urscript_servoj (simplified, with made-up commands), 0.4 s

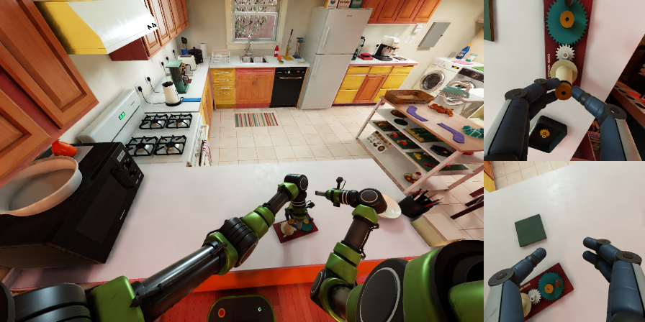R joints 42 8 106 54 -100 66, 545 -451 1103, 57 -12 -82, -24 -97 -2, 56, tips 0 -37 145, 12 37 147, -12 36 147. L joints -49 46 44 35 -108 65, 446 -263 1040, 1 -1 -100, -98 -19 0, 15, tips 0 17 144, 12 -14 145, -12 -16 146. Torso joints 800. Base. Camera 129 7 1808, 69 -5 -72, -6 -100 1
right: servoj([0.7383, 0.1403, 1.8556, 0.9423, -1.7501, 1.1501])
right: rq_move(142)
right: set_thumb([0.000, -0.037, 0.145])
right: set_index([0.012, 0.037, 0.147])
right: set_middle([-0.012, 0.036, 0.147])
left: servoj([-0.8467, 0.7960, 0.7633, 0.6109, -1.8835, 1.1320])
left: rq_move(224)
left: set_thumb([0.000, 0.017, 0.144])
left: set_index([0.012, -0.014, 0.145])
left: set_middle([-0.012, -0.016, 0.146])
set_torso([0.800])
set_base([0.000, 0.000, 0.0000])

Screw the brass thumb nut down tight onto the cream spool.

right: servoj([0.7379, 0.1395, 1.8573, 0.9425, -1.7505, 1.1508])
right: rq_move(141)
right: set_index([0.012, 0.036, 0.147])
left: servoj([-0.8646, 0.9021, 0.5631, 0.4938, -1.9639, 0.8379])
left: rq_move(254)
left: set_thumb([0.000, 0.005, 0.139])
left: set_index([0.012, -0.008, 0.143])
left: set_middle([-0.012, -0.007, 0.143])
set_base([0.000, 0.000, 0.0003])
